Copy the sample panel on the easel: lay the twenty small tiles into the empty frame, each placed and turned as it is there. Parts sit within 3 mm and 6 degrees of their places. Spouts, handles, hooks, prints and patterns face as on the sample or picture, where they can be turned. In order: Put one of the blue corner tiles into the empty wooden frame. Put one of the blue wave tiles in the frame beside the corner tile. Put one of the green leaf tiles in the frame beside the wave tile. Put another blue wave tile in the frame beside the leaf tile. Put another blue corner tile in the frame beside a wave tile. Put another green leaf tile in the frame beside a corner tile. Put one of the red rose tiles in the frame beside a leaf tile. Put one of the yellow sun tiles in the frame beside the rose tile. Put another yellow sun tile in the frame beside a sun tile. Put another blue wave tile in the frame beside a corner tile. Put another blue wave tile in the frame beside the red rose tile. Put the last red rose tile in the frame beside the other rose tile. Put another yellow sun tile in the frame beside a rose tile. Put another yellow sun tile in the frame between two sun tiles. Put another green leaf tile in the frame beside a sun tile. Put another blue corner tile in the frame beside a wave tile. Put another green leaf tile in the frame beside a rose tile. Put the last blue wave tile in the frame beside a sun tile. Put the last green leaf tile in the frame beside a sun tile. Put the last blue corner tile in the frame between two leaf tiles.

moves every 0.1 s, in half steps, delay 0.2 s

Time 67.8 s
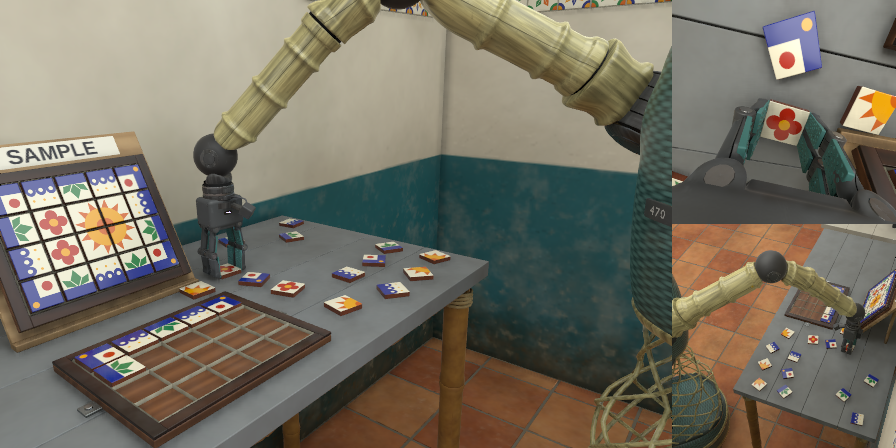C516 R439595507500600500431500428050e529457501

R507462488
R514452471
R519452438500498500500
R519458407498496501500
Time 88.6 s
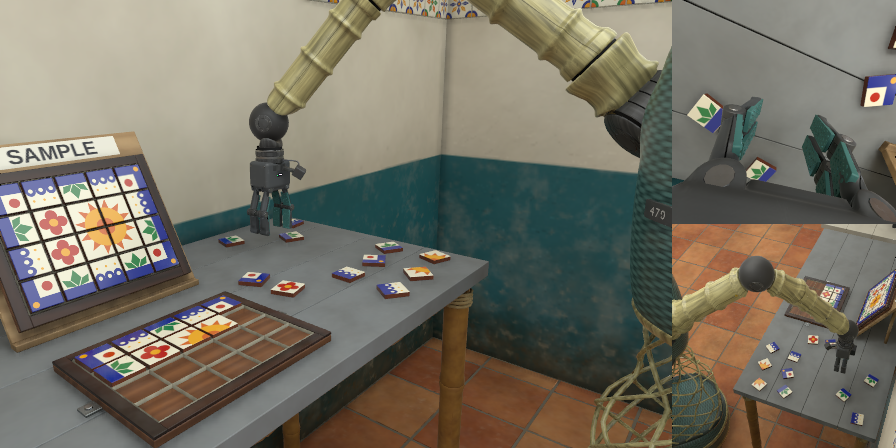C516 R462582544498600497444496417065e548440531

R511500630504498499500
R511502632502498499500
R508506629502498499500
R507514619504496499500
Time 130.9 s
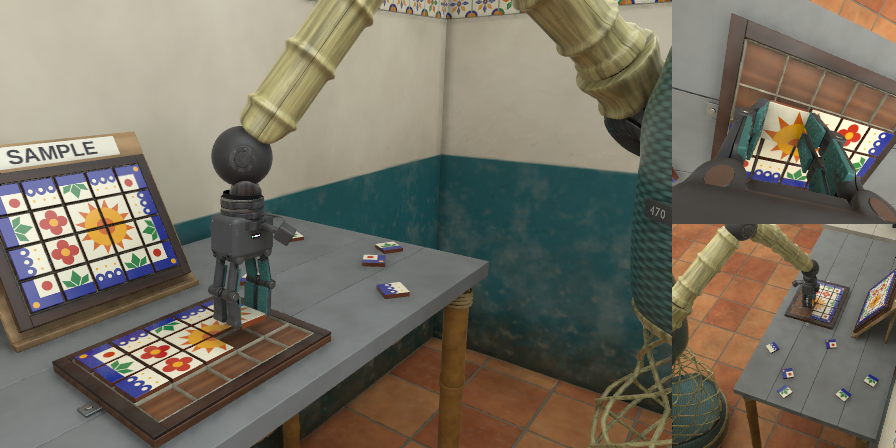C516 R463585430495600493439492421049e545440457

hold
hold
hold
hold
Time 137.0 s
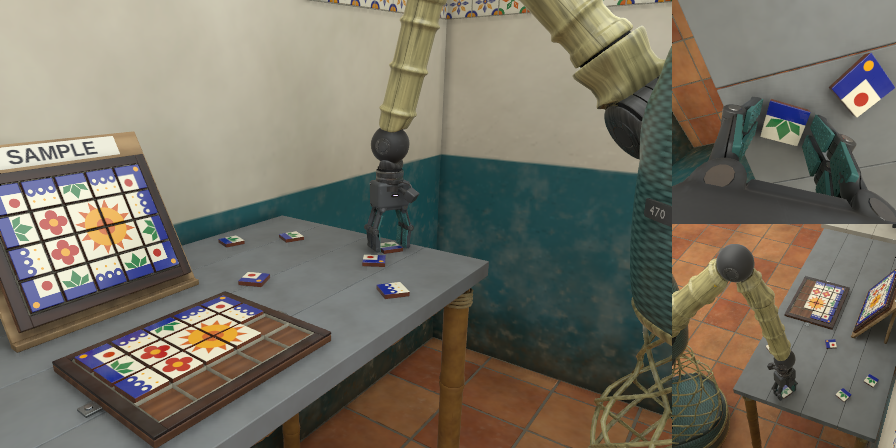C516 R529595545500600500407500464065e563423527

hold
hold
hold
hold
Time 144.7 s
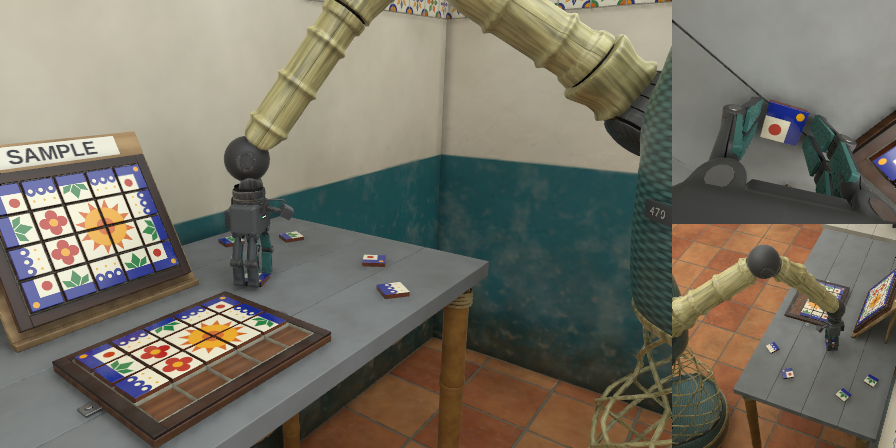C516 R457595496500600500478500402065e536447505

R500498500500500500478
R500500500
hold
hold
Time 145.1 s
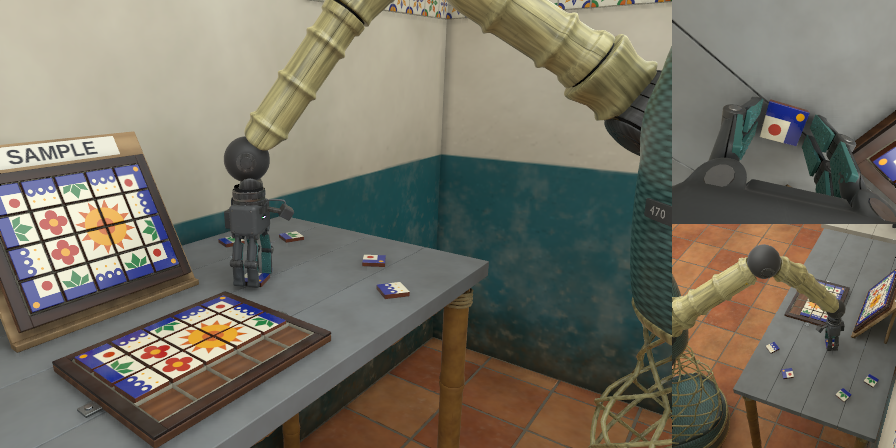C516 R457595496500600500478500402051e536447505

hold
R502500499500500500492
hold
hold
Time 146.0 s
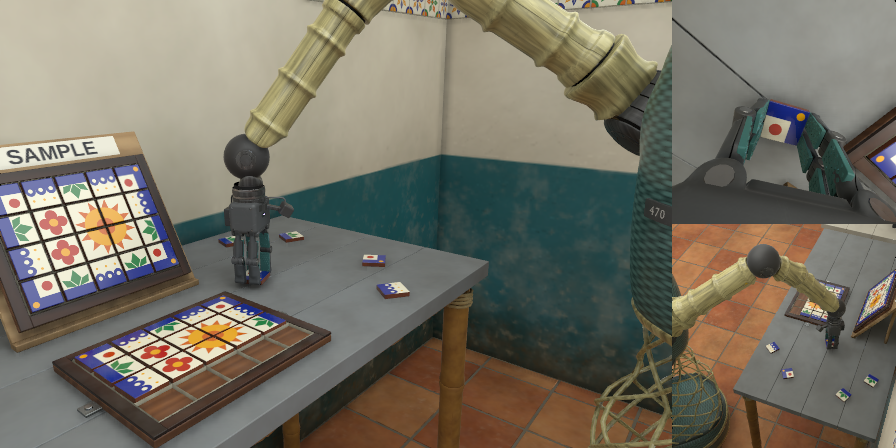C516 R457592495500600500478500402049e537444504

R492458402500512500500
R490474380500514500500
R488488366500516500500e497506409
R488496360500516500500
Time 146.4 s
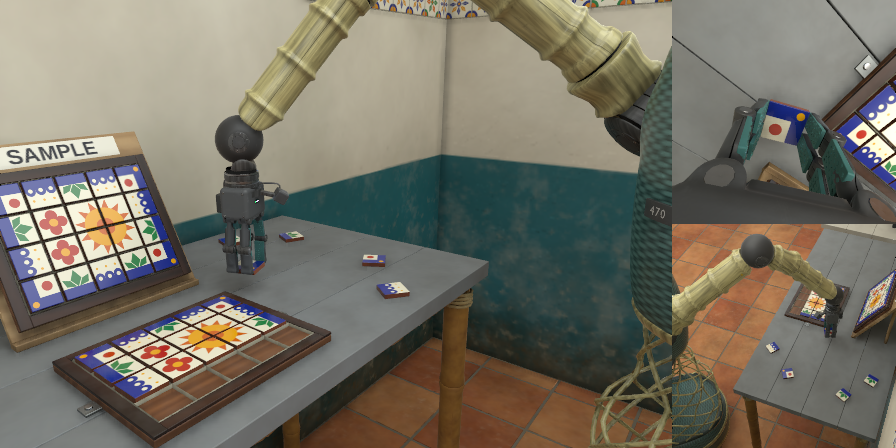C516 R455582479500600500471500404049e540440489

R489498362500516500500
R488498360498518501500
R488500360498518501500
R489502362498516501500
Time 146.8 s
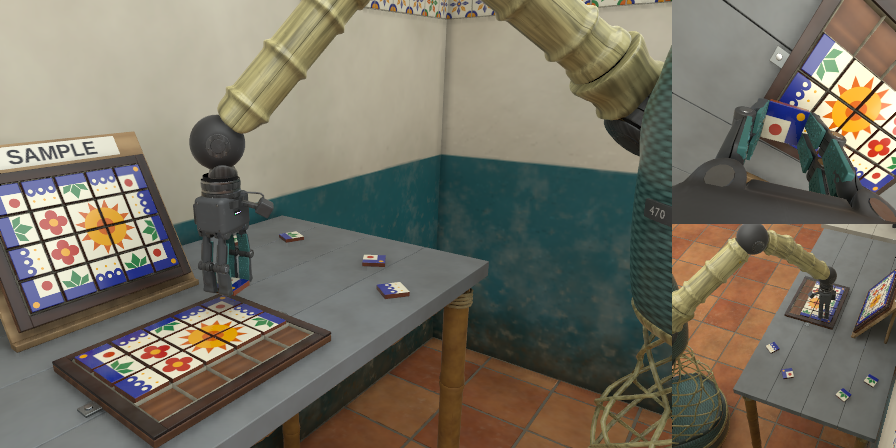C516 R453582449500600501459501409049e539444467

R489500362500516500500
R487500362500516500500e505542415
R487504362499516502500e494546443
R490512374499516502500e480550475
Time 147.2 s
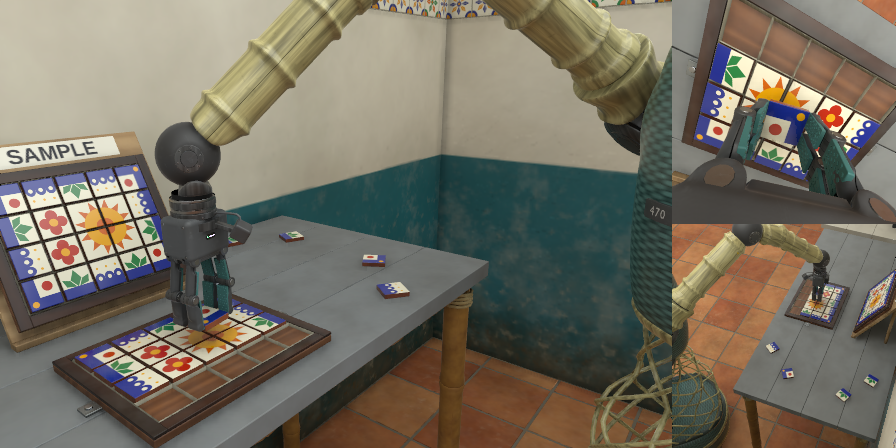C516 R450582418501600501448501415049e540452447

R490516395498514501500e476550490
R493516427498508501500e481542491
R495516456498504501500e490528488
R499510482e493514498
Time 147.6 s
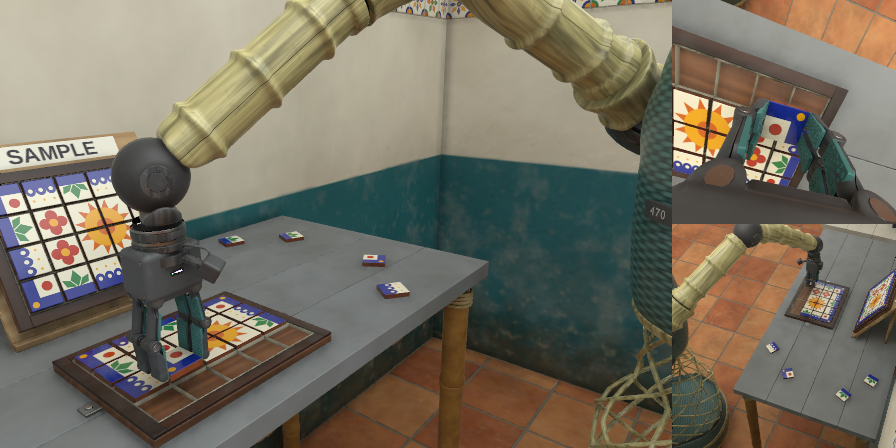C516 R448584393501600501439501421049e536463442

R499504496e492506509
Re495502512
R501500502
R502500499
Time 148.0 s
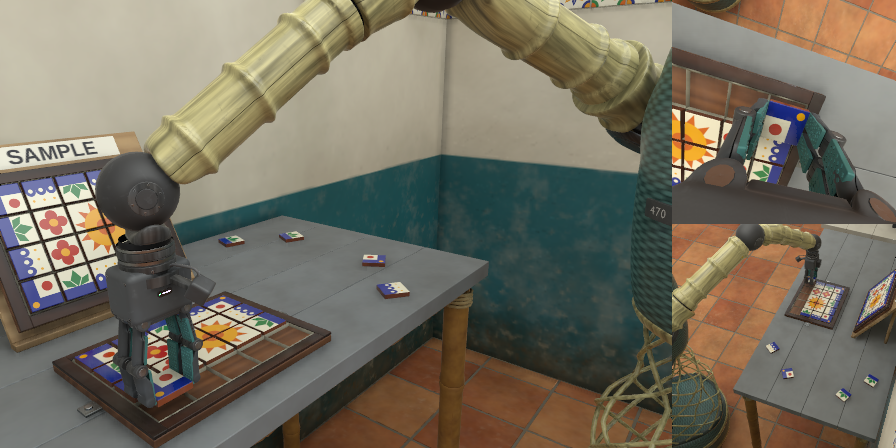C516 R447586389500600500438500421049e534465442

hold
hold
hold
R502506499
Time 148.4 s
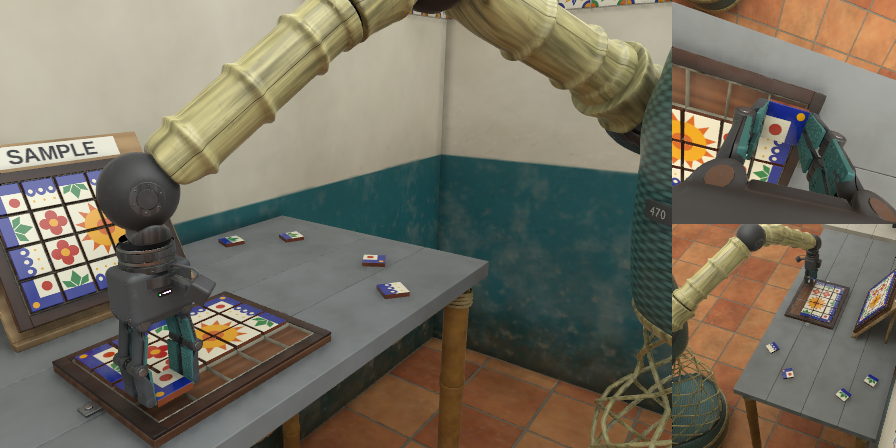C516 R447587389500600500438500421049e534465442

R502514499
R502518499
R501518502
R501514502
R500510500
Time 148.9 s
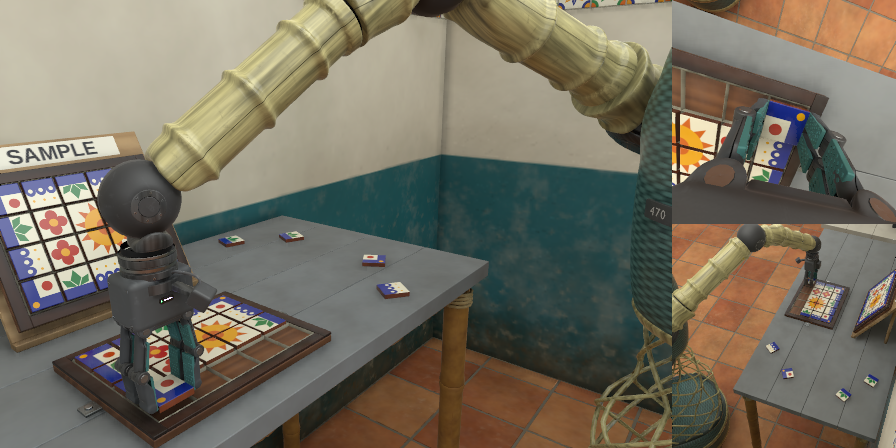C516 R448590389500600500438500421049e534467442

hold
R502502499500500500515
R502502499
hold
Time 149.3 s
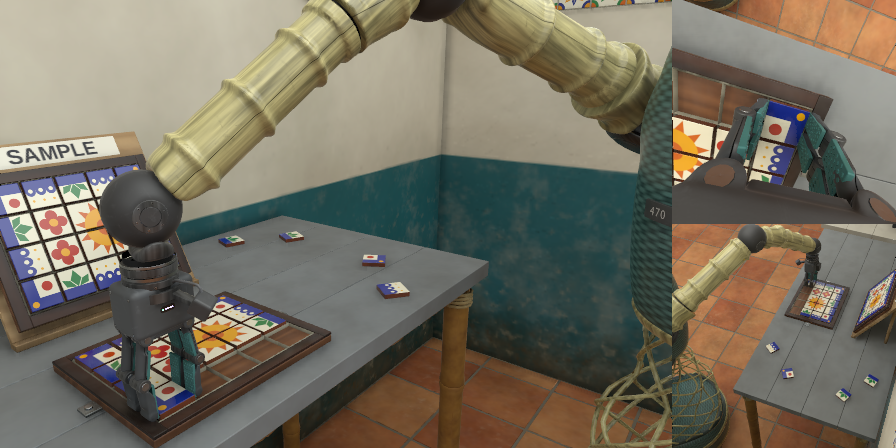C516 R448591389500600500438500421049e533468442

hold
hold
hold
R500490500
R501482502
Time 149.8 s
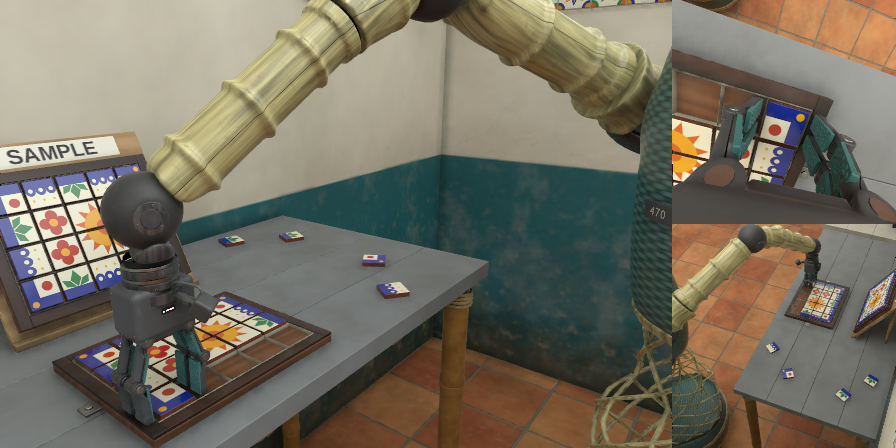C516 R448592389500600500438500421065e533468441

R500472513
R497466532
R494466566500504500500
R495470597500506500500
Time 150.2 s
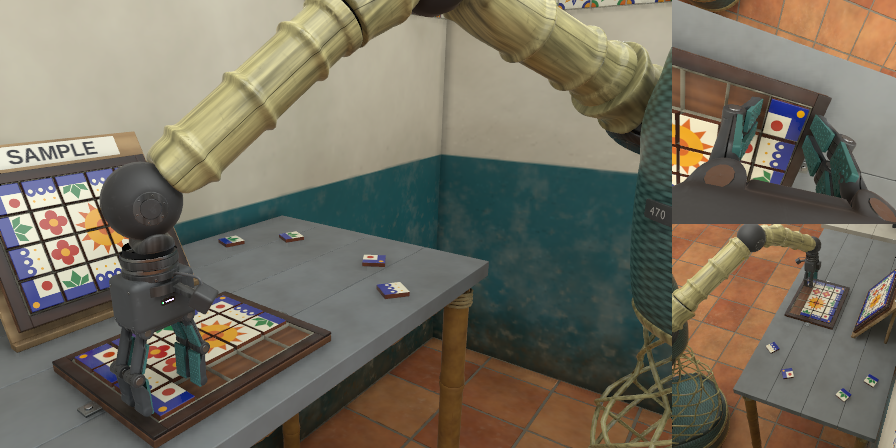C516 R448587391500600500438500421065e534463444

R494480623500506500500e498454578
R495488635500506500500e496460587
R497496640500508500500e496466587
R500498642502508499500
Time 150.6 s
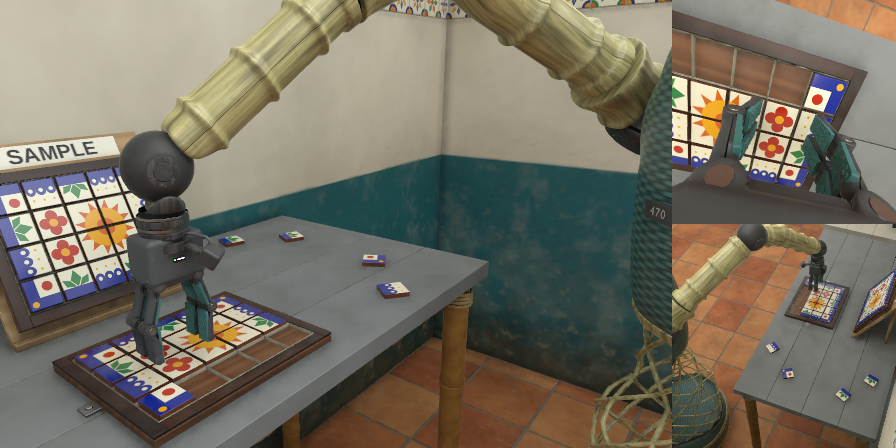C516 R446582413500600500435500424065e534454459

R500498642502508499500
R499498640500508500500
R499500640499508498500
R498500642501508498500e502490587
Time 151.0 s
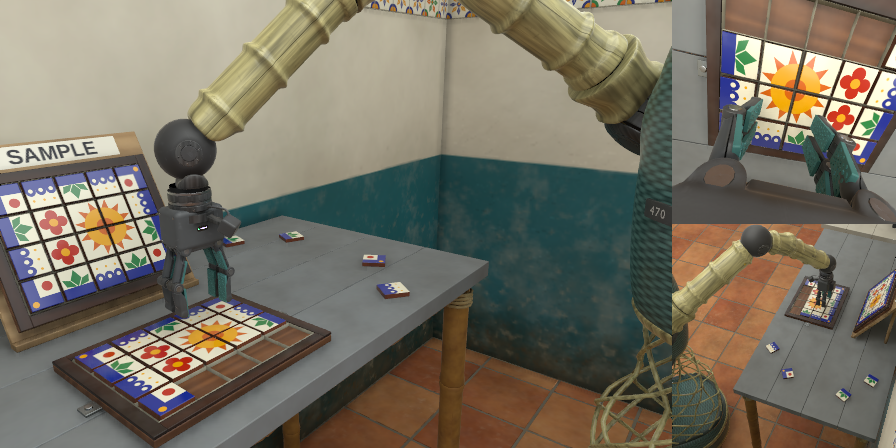C516 R446582444499600500431499428065e535448478

R497500640502506499500e502494587
R495500639502506499500e504498586
R491498640502508499500
R488498639500508500500
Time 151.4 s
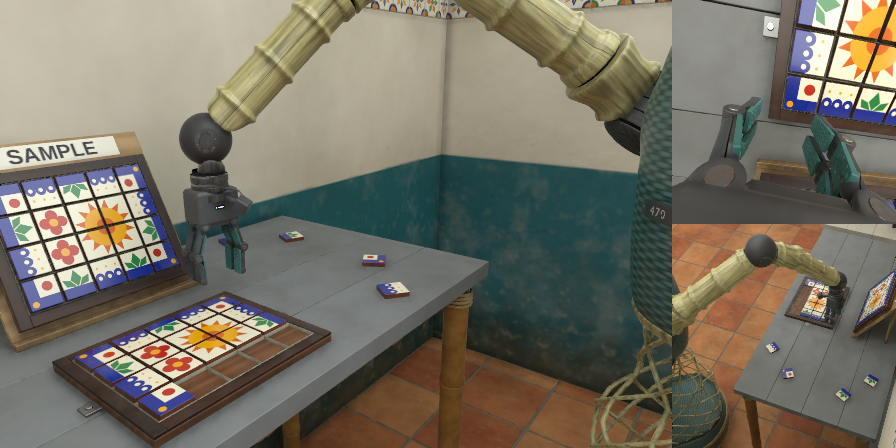C516 R446582475500600500427500432065e535446497

R487498641500508500500
R485500640502508499500
R482500639502508499500e503524576
R476500638502508501500e502530579
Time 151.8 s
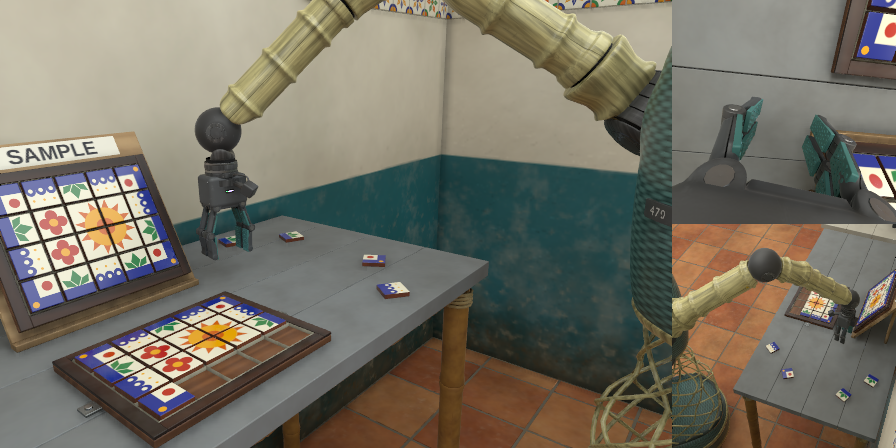C516 R443581506500600499423500436065e536449515

R473502637501508502500
R470506634500506500500
R471516621502506499500
R472524604502506501500
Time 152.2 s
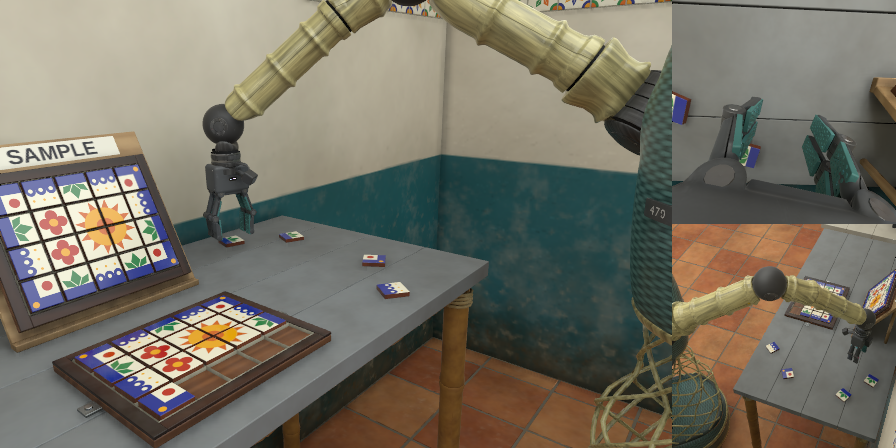C516 R438582537500600499419500441065e536457531

R479526571
R487524541501502502500
R494516514
R498508501
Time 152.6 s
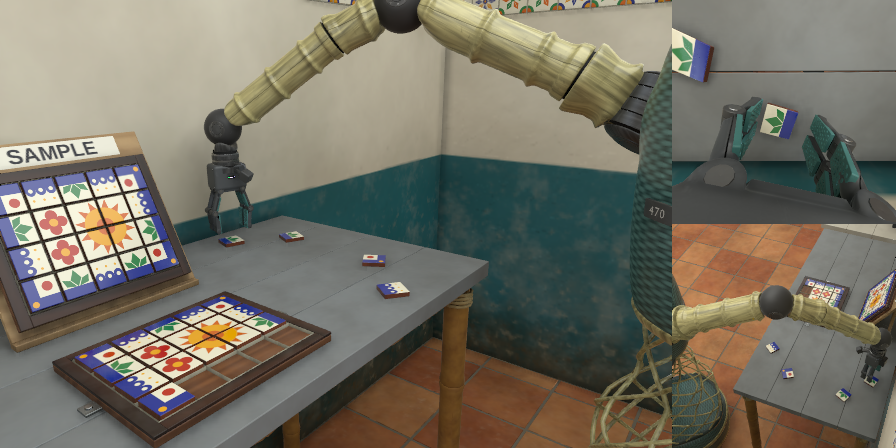C516 R433587557500600500418500443065e534468538

hold
hold
hold
hold
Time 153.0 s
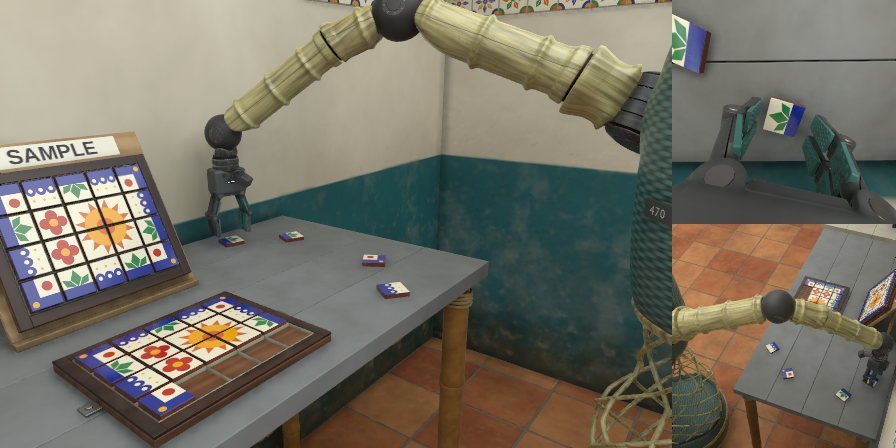C516 R432589558500600500417500444065e533469538

hold
hold
hold
R501498498
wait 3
R500506500
R500516500
R502520499
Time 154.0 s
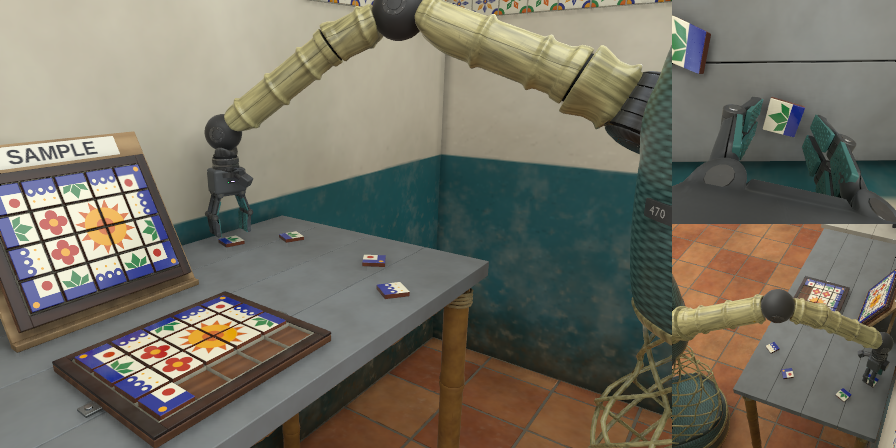C516 R432589558500600500417500444065e533469538

R502520499
R502516499
R501510498
R499504498
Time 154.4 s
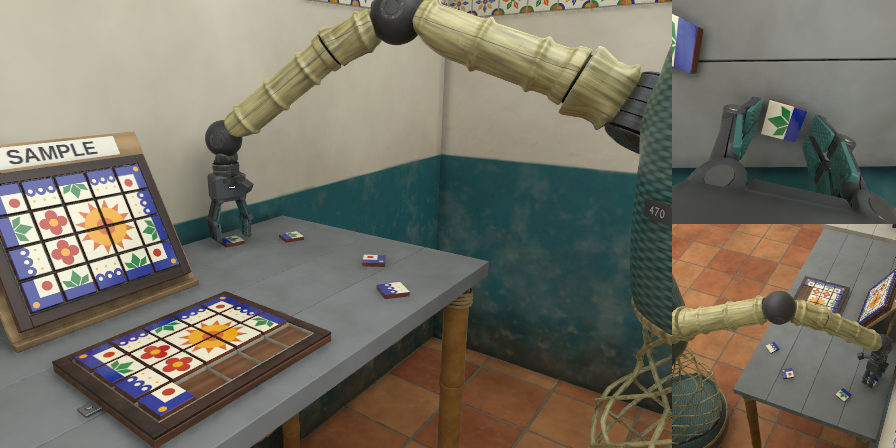C516 R432594558500600500417500444065e532472538

hold
R502500499
R502500499500498500478
hold
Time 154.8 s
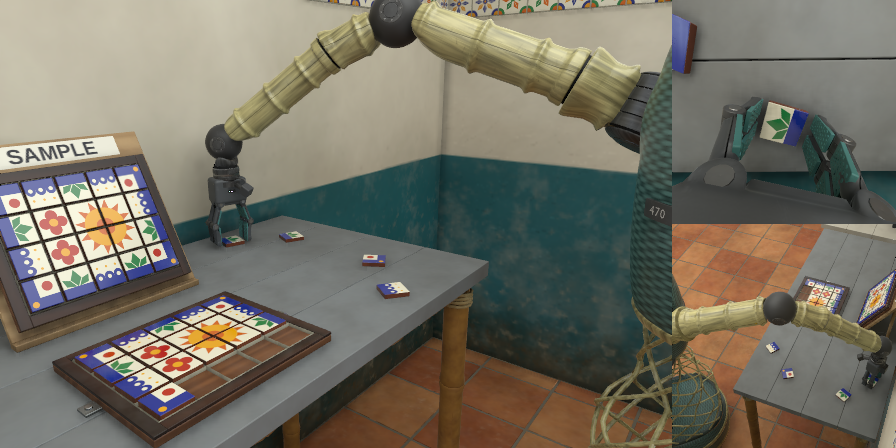C516 R432595558500600500417500444065e532472538

hold
hold
hold
R499498498500500500492
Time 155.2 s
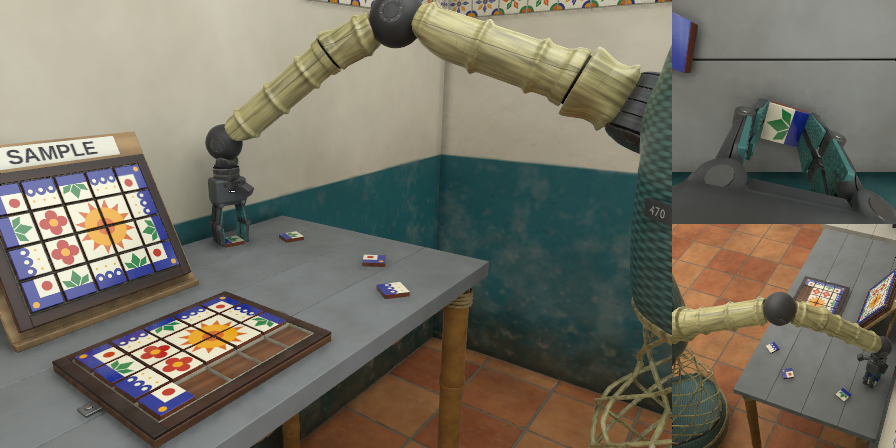C516 R432595558500600500418500443049e532472538

hold
R502498499
R502498499
hold
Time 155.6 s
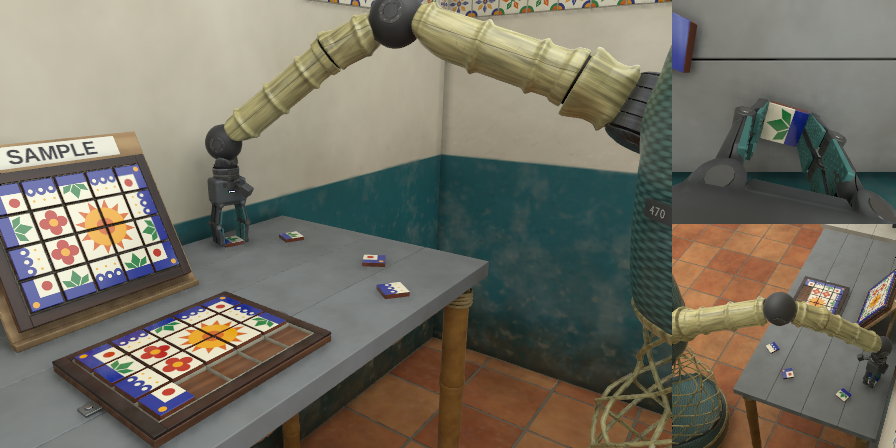C516 R432595558500600500418500443049e532472538

hold
R501488498
R501476496
R502462487502496499500e510476499
R506454469502490499500
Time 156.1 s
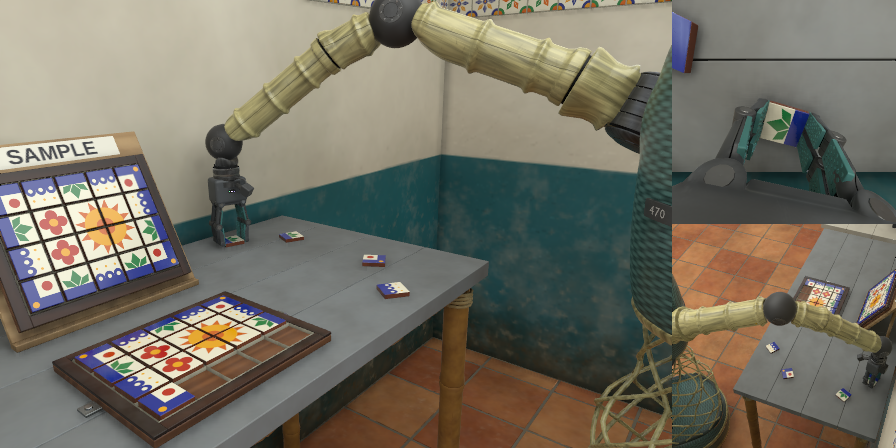C516 R432593558500600500418500443049e532471538

R511450438500480500500
R515456408500470500500
R518470384502462501500
R521486371502458501500
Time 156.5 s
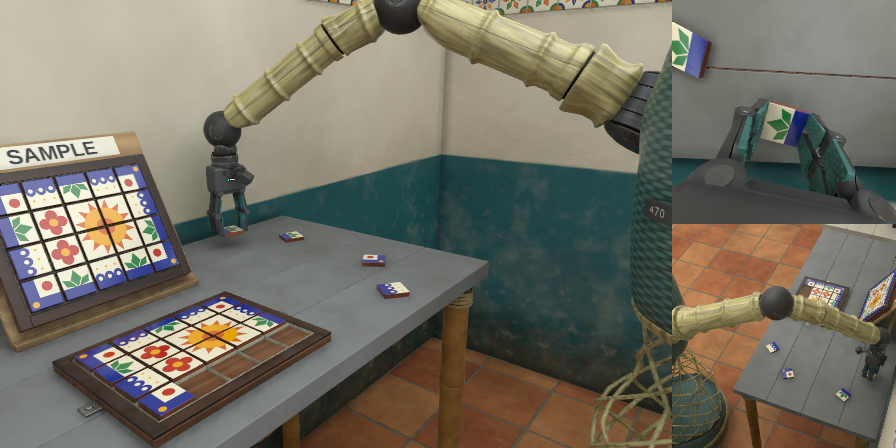C516 R434584549499600500425500434049e535461534

R522494367502456499500e504468455
R520498367500456500500
R520500367500456500500
R522498367500456500500
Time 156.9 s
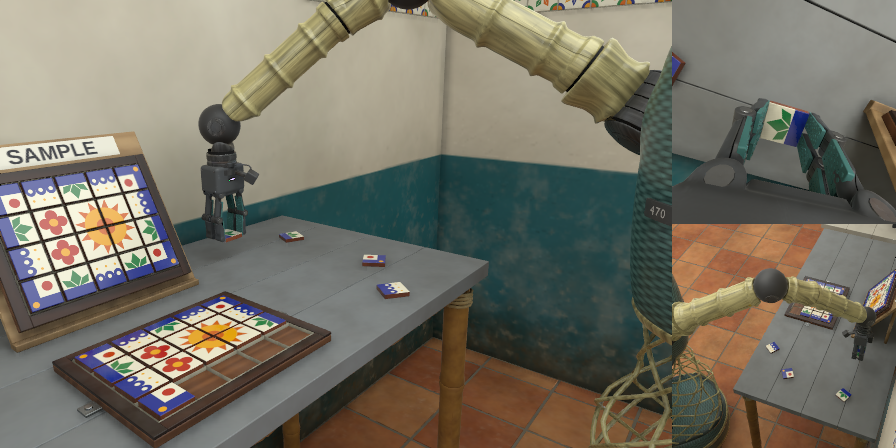C516 R438581521498600502449501414049e536453524

R522498367502454499500
R522498369502456499500e495488447
R520500369502456499500e495492447
R520500369502456499500e495496445
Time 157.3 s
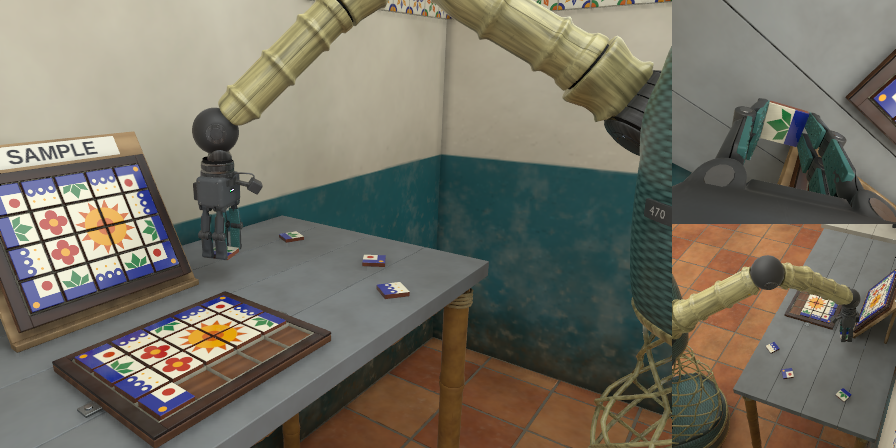C516 R442581492497600503481502402049e535449511

R522500367502456499500
R522498367502456501500
R520498367502456501500
R520498369502456499500e493508442
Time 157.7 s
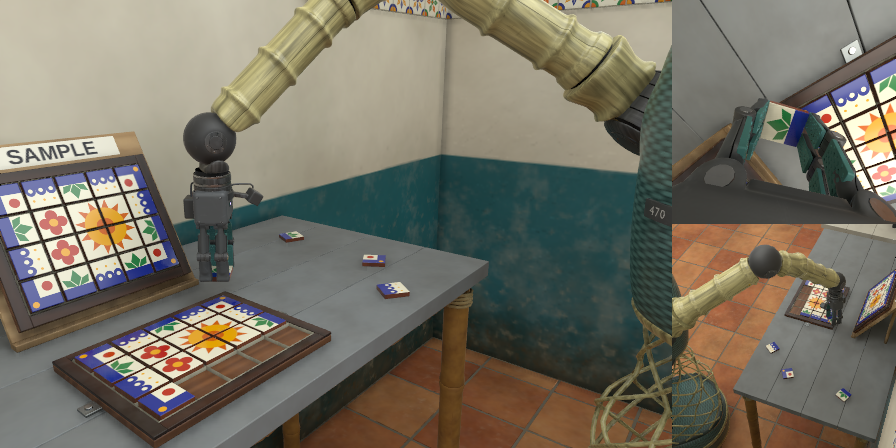C516 R447582463496600504515505401049e534448497

R520500369502456499500e492514444
R520500369502456499500
R522502369502456499500
R521502371502456499500
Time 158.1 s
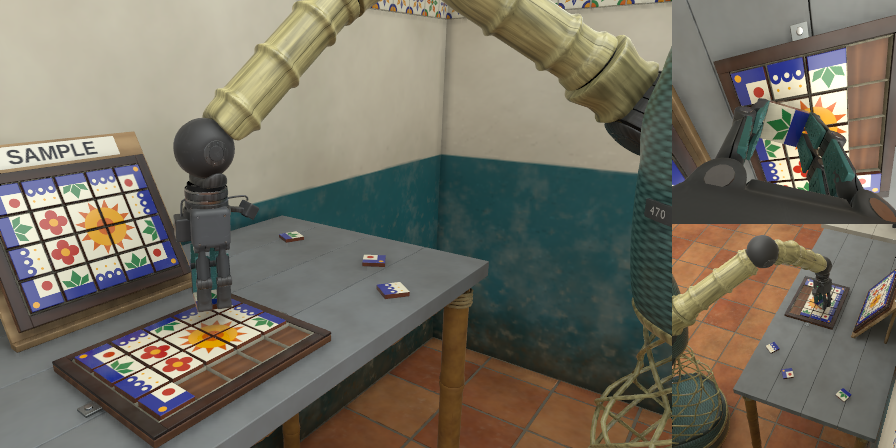C516 R451582434495600505546507412049e532451482

R518508382502460499500
R514512398502466499500e493530446
R512514428502476499500e493526462
R507514458501486502500e495516476
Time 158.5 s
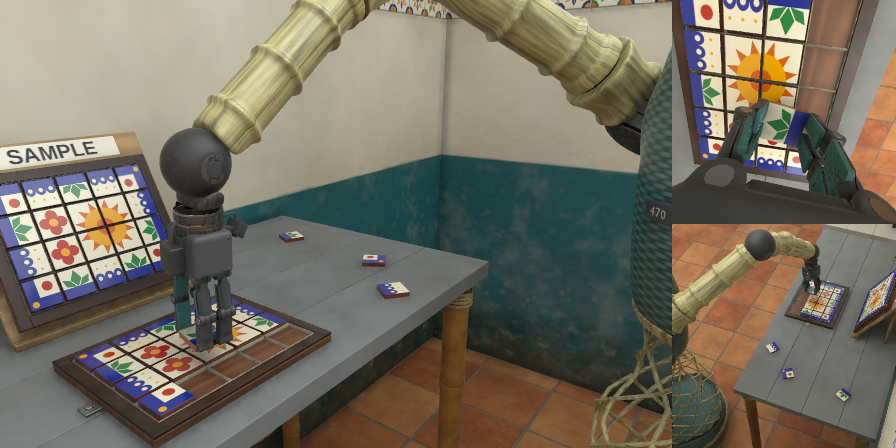C516 R455583407494600505572508431049e531456468

R504510484
R501504496500498500500
hold
hold
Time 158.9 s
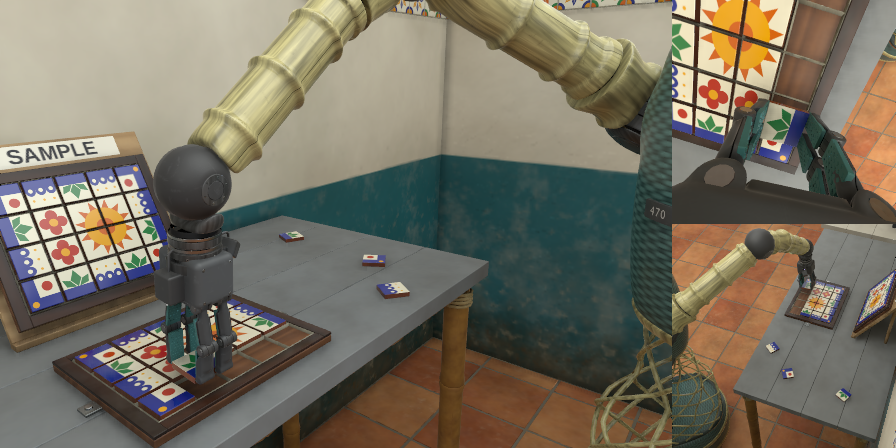C516 R456585399493600506578509438049e530458465

hold
hold
hold
hold
hold
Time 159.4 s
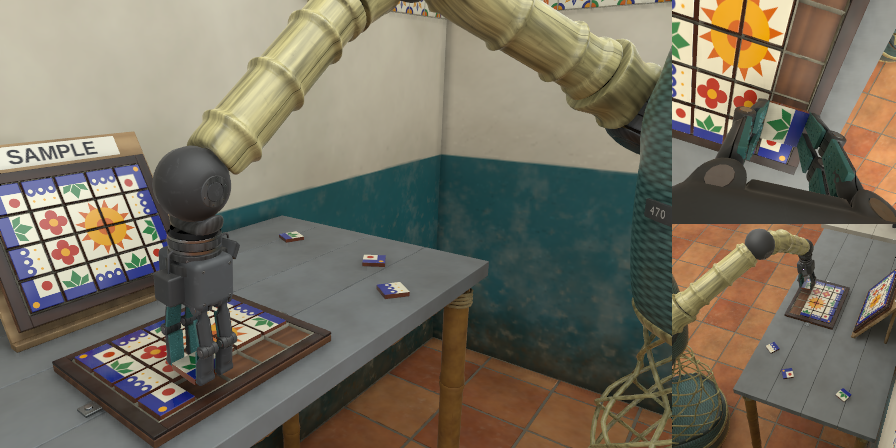C516 R456586399493600506578509438049e530459465

R501500502
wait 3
R501506502
R501514502
R501520502
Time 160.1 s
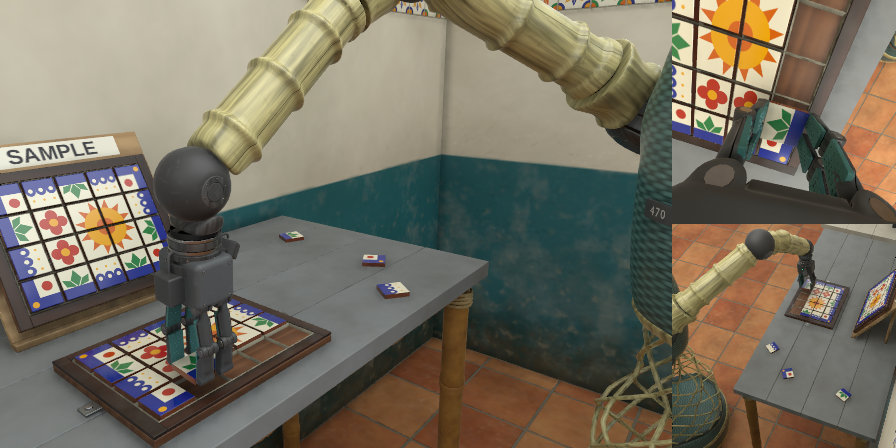C516 R456586400493600506578509438049e530459465

R501520502
R502514501
R502508499
R500504500
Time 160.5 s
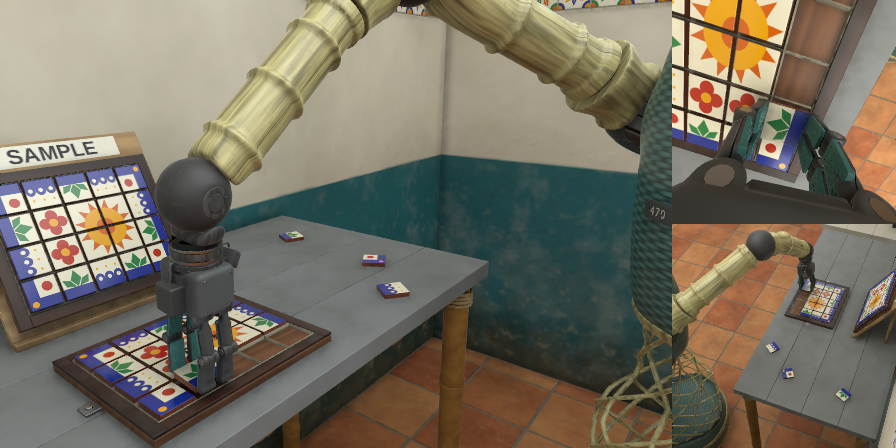C516 R456590400493600506578509438049e529461464

R500502500498500501515
hold
hold
hold
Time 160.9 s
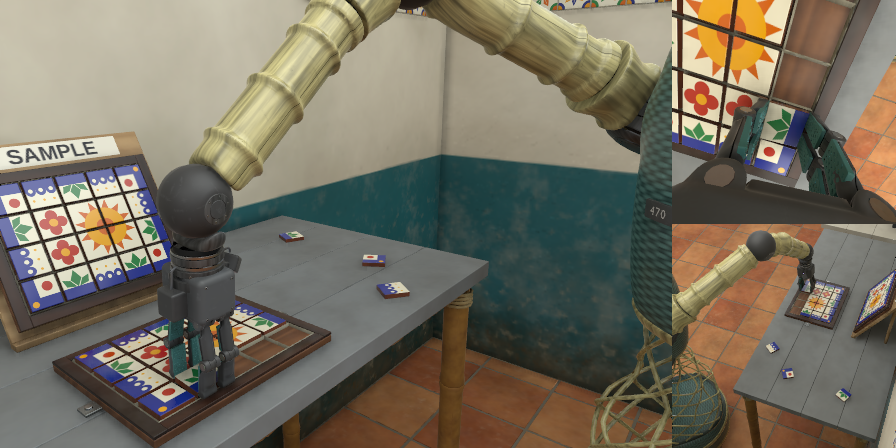C516 R456591400493600505578508438061e529461464

hold
R500500500
hold
hold
R502492499
